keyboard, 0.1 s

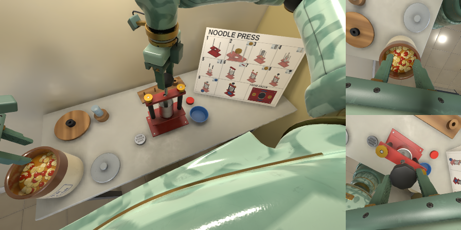R -22 300 298, 0 100 0, 39 0 92, 50. L -365 331 88, 0 100 0, 38 0 -92, 41. Base. Head -26 60. Camera 584, 0 87 50, 100 0 0

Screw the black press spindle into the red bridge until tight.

R> a1 f2 x10
